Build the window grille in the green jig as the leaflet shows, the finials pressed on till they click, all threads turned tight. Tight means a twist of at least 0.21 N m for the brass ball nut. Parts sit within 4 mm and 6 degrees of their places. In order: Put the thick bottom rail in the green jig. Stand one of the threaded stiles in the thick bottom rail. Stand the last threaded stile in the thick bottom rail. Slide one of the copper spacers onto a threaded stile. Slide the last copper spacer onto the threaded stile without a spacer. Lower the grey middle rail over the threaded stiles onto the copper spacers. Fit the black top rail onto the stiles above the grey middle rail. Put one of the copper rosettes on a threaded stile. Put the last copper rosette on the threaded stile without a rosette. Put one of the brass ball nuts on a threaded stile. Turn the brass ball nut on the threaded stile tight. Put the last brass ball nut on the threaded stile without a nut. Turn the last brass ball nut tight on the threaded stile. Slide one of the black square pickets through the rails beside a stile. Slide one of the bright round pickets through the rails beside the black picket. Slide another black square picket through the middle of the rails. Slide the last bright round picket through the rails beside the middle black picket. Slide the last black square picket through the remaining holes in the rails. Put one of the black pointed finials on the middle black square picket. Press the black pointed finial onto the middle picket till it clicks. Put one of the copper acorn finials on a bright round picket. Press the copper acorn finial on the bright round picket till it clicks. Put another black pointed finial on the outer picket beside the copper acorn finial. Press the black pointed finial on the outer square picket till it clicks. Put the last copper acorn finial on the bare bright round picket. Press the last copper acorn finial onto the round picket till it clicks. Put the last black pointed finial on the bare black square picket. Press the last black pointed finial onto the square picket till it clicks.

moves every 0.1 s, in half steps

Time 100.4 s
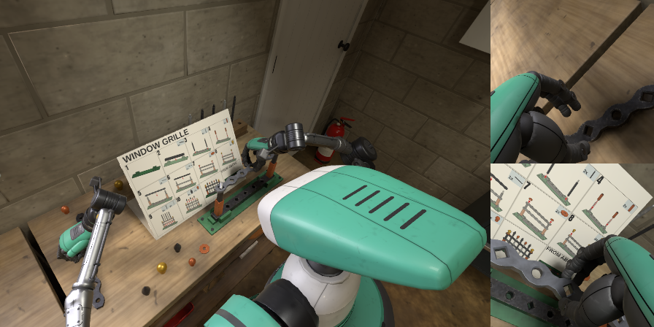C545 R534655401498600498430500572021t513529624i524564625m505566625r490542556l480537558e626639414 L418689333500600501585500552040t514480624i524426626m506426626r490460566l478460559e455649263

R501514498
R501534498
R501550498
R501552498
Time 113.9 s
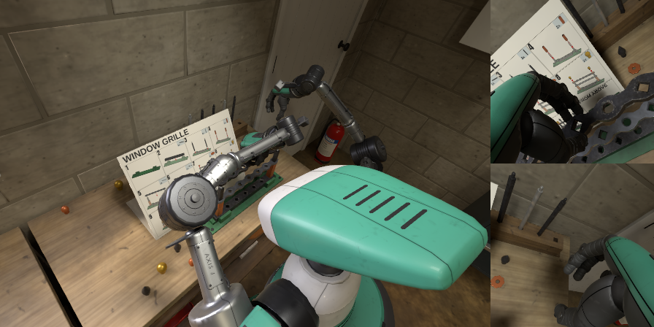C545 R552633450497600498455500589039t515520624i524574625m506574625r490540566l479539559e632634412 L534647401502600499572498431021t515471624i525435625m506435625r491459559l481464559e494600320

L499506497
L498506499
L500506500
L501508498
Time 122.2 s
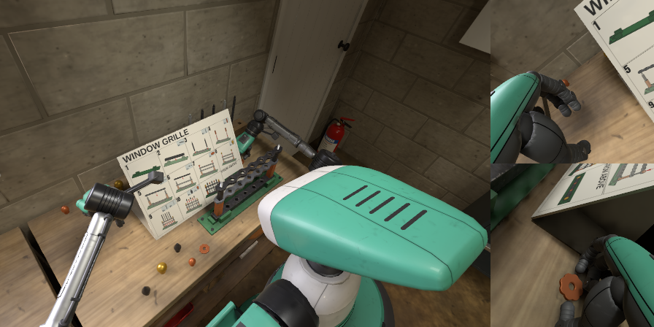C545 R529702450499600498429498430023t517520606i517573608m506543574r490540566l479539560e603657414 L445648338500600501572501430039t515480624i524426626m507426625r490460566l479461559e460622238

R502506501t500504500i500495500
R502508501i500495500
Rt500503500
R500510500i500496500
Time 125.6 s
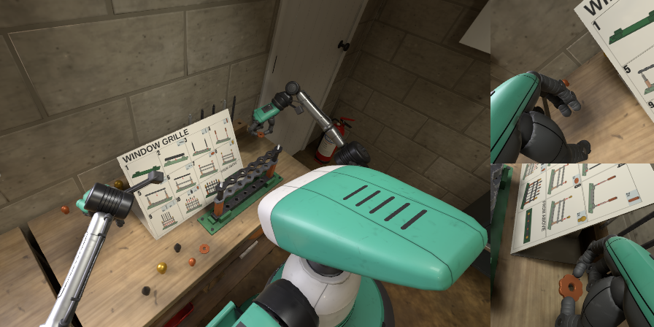C545 R545661451501600496405499469015t517525607i517567608m506544563r490543556l478542551e623644414 L445648338500600501572501430039t515480624i524426626m507426625r490460566l479461559e460622238

R541426431499530497500
R543438421498530499500
R544456419498528499500
R545470422497524498500
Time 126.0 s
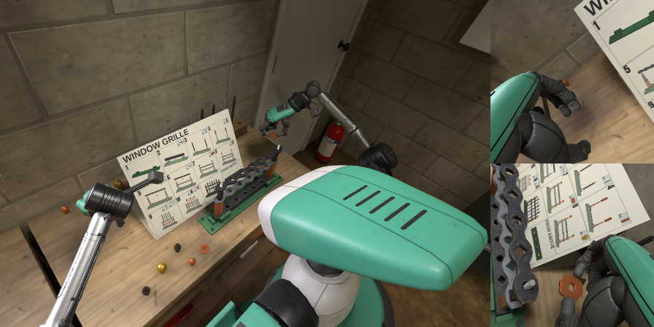C545 R554649435501600496401501489015t517525607i517567608m506544563r490543556l478542551e641637408 L445648338500600501572501430039t515480624i524426626m507426625r490460566l479461559e460622238

R537486438497518498500
R526500457497514498500
R513504477498510499500
R506502492
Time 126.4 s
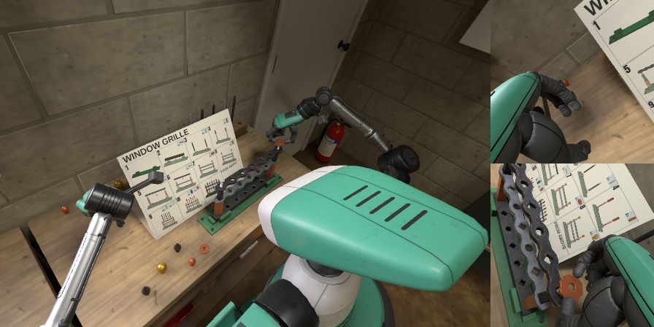C545 R559649427502600495400502498015t517525607i517567608m506544563r490543556l478542551e652630400 L445648338500600501572501430039t515480624i524426626m507426625r490460566l479461559e460622238

hold
hold
R500500500
R501504498499500502500
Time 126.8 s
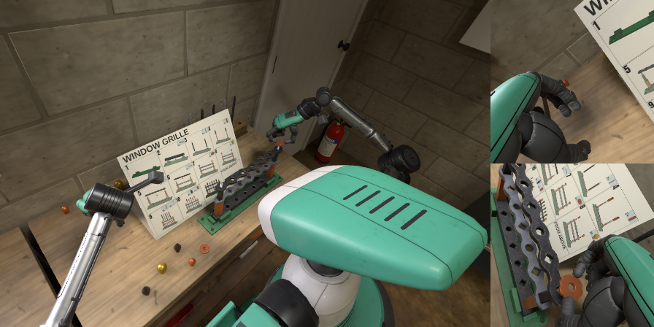C545 R559649427502600495400502498015t517525607i517567608m506544563r490543556l478542551e652630399 L445648338500600501572501430039t515480624i524426626m507426625r490460566l479461559e460622238

R499508497499500504500
R498508499499500504500
R500508500
R500510500
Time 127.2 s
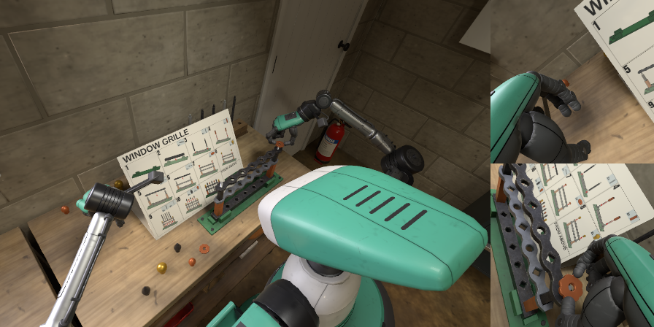C545 R559651427500600494400500498015t517525607i517567608m506544563r490543556l478542551e654629398 L445648338500600501572501430039t515480624i524426626m507426625r490460566l479461559e460622238

R501510498
R501510498
R500510500
R500510500
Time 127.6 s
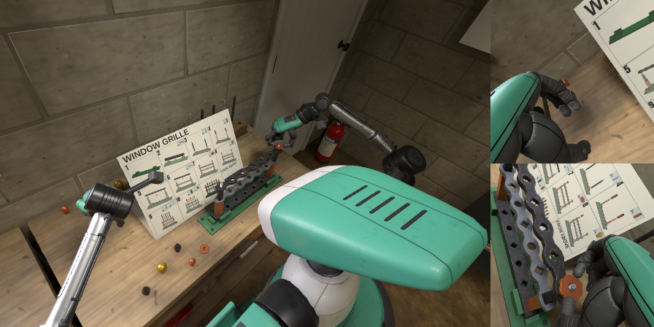C545 R559653427500600494400500498015t517525607i517567608m506544563r490543556l478542551e655628397 L445648338500600501572501430039t515480624i524426626m507426625r490460566l479461559e460622238

R500510500
R500510500
R500510500
R500508500
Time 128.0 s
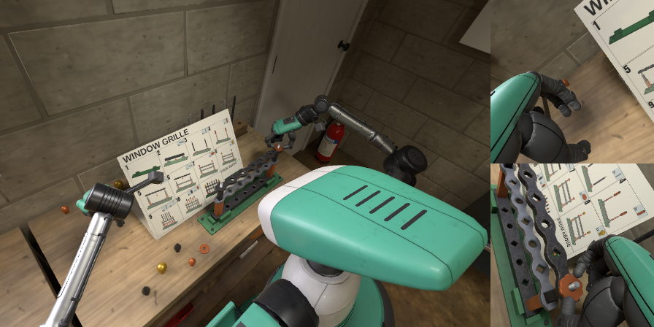C545 R559655427500600494400500498015t517525607i517567608m506544563r490543556l478542551e655628396 L445648338500600501572501430039t515480624i524426626m507426625r490460566l479461559e460622238

hold
R500500500
hold
hold
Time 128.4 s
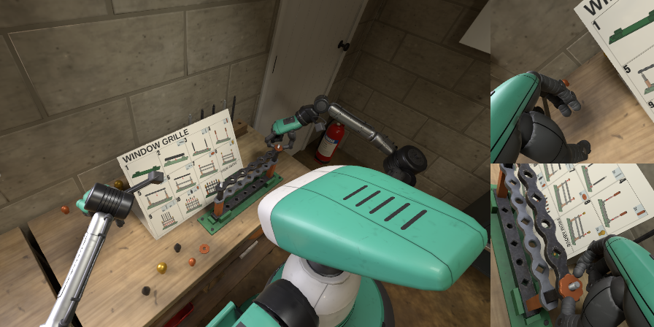C545 R559655427500600494400500498015t517525607i517567608m506544563r490543556l478542551e655628396 L445648338500600501572501430039t515480624i524426626m507426625r490460566l479461559e460622238

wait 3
R500498500t500508497i501491497
Rt500502499i500497499
R501496498t500499500i500501500
R501494498t500498500
R499478494500498500500t500497500i500502500
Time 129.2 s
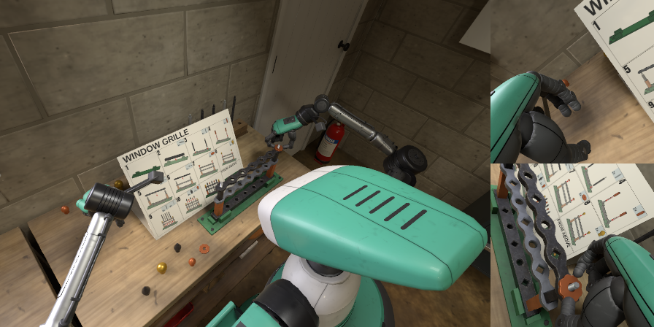C545 R559655427500600494400500498017t517524607i517567608m506544563r490543556l478542551e655628396 L445648338500600501572501430039t515480624i524426626m507426625r490460566l479461559e460622238

R495462489500494500500t500496500i500504500m500500501r500499501l500500501
R490464472500486500500t499495500i499507500m500499505r500498503l501498503
R485476451501476498500t499497500m500500506r500496505l501497504
R480488429503466499500m500500506r500498506l500499504
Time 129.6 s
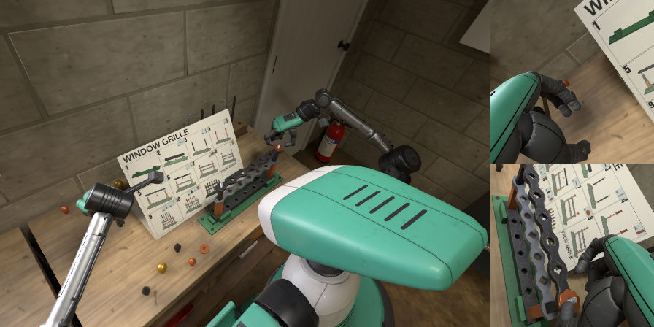C545 R557648421501600495401500489025t516519607i516574608m506544567r490541559l478540554e652630399 L445648338500600501572501430039t515480624i524426626m507426625r490460566l479461559e460622238

R477498412502462501500m500500506l500500502
R474508398502464501500m500499505r500500502l500500502
R471518392502466501500r500500502
R467530394502470501500r500500502l500500502
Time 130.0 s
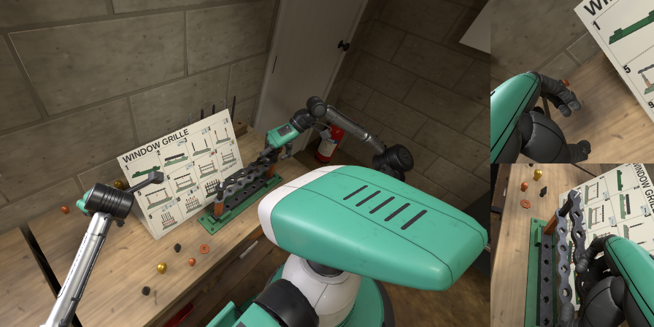C545 R552649404501600497406500466025t516519607i516575608m506543573r490540563l478540556e649632402 L445648338500600501572501430039t515480624i524426626m507426625r490460566l479461559e460622238

R463538396500476500500r500500502l501500502
R458544400499482502500r500500502
R454548407501486503500t500500499
R449552411501490503500l500500501e433540532
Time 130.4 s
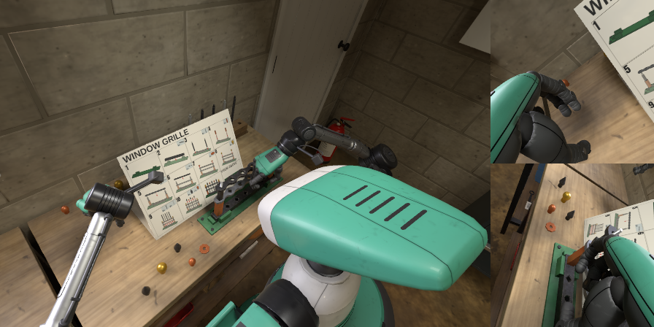C545 R543659380501600498413500450025t516519607i516575608m506543574r490540566l479540559e640639408 L445648338500600501572501430039t515480624i524426626m507426625r490460566l479461559e460622238

R444556415l500499501
R440560421
R435562428499504502500
R431564434501508503500
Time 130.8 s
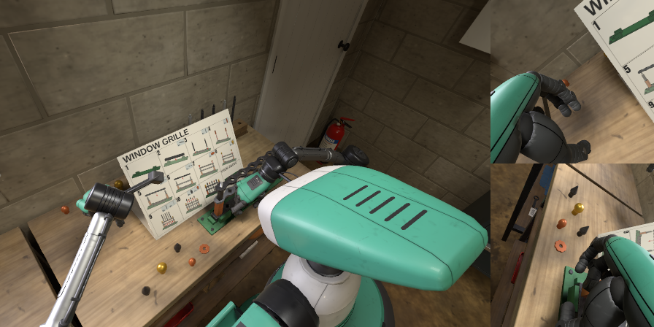C545 R531671363501600498414500448025t516519606i516575608m506543574r490540566l478539560e621650414 L445648338500600501572501430039t515480624i524426626m507426625r490460566l479461559e460622238

R426566438501512503500
R422568443499514502500
R422568451499514502500
R425564462501512503500
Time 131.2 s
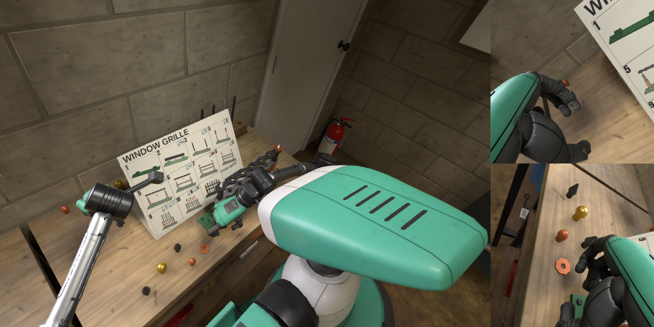C545 R517683352501600497411499455025t516519606i516575608m506543574r490540566l478539560e601661413 L445648338500600501572501430039t515480624i524426626m507426625r490460566l479461559e460622238

R431558471501510503500e437532479
R445548482501508503500e456522483
R461534491501506503500
R481520497
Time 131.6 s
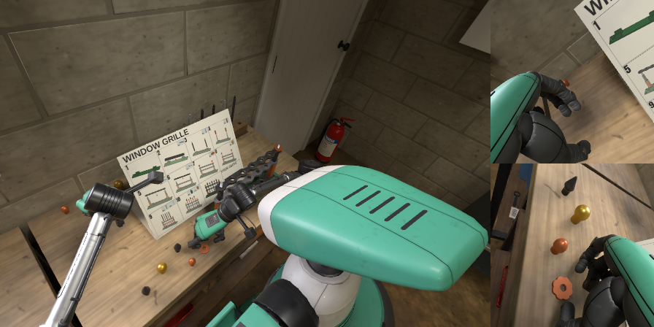C545 R504694346499600497408498460025t516519606i516575608m506543574r490540566l478539560e590667409 L445648338500600501572501430039t515480624i524426626m507426625r490460566l479461559e460622238

hold
hold
hold
hold
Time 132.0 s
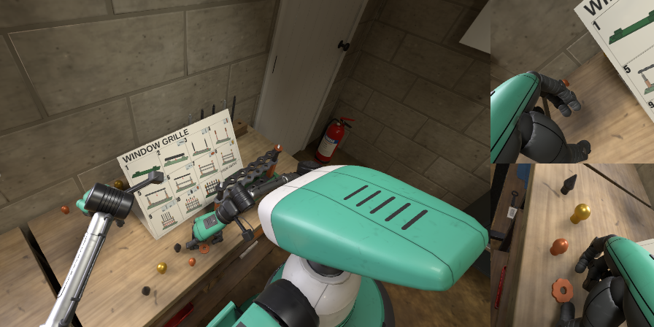C545 R503695346499600497408498461025t516519606i516575608m506543574r490540566l478539560e590667409 L445648338500600501572501430039t515480624i524426626m507426625r490460566l479461559e460622238

R498510503499500497500
R497522505498498496500
R498526503
R500524500
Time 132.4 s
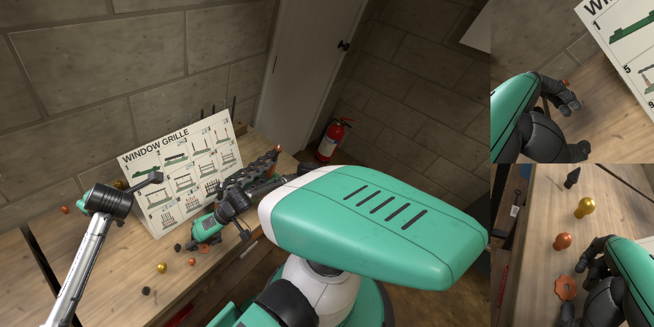C545 R502700346500600496408499460025t516519606i516575608m506543574r490540566l478539560e591668408 L445648338500600501572501430039t515480624i524426626m507426625r490460566l479461559e460622238

R501514498
hold
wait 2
R500502500
R500506500
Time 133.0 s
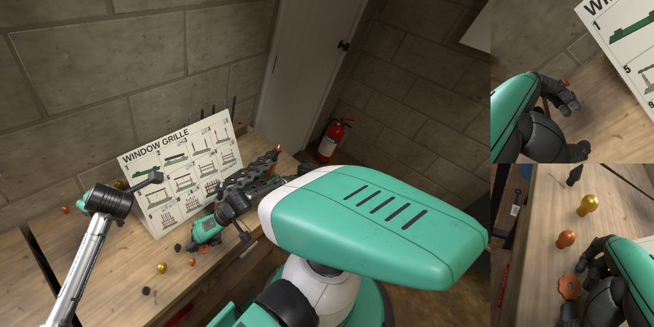C545 R502701346500600496408499460025t516519606i516575608m506543574r490540566l478539560e591669408 L445648338500600501572501430039t515480624i524426626m507426625r490460566l479461559e460622238

R500510500500498500500
R501510498
R501512498
R500500500500500500500t501500500
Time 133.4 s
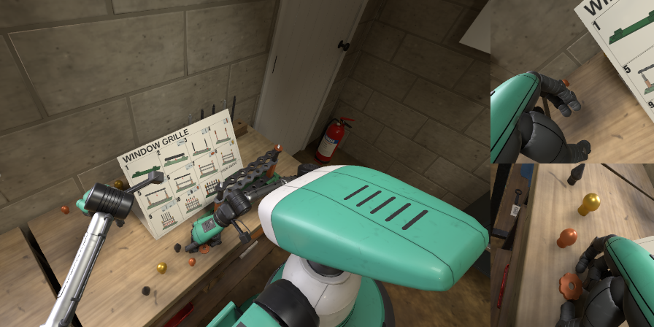C545 R502702346500600496409498460025t516519606i516574607m506543574r490540566l478539560e591669408 L445648338500600501572501430039t515480624i524426626m507426625r490460566l479461559e460622238

hold
R500500500
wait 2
Rt499500500
Rt499501500i500498500
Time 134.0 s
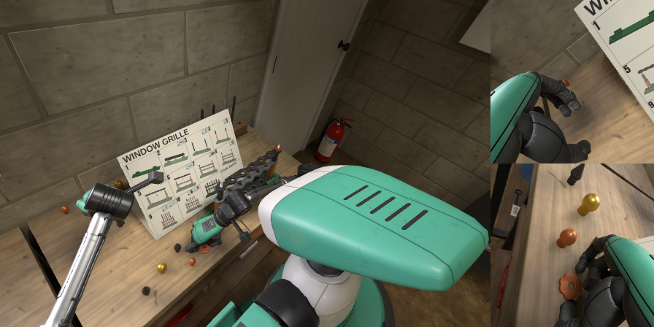C545 R502702346500600496409498460025t517519606i516574607m506543574r490540566l478539560e591669408 L445648338500600501572501430039t515480624i524426626m507426625r490460566l479461559e460622238

R503500499t500504500i501495500
hold
Ri501495500
Rt500502500i500495500
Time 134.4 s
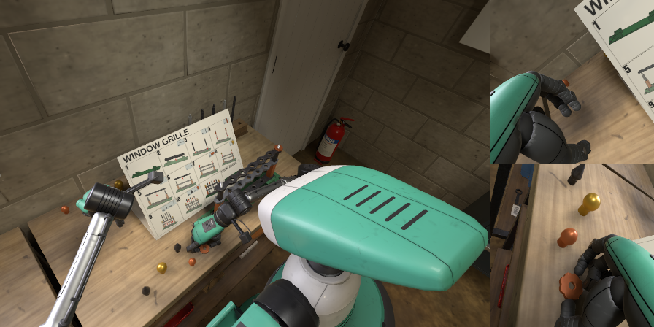C545 R502702346500600496409498460019t517523606i517569607m506543574r490540566l478539560e592669408 L445648338500600501572501430039t515480624i524426626m507426625r490460566l479461559e460622238

Rt500503500i500495500
Ri500495500
R500502500t500501500i500499500
R500506500t500502499i500497498m500500499r500501498l500501498
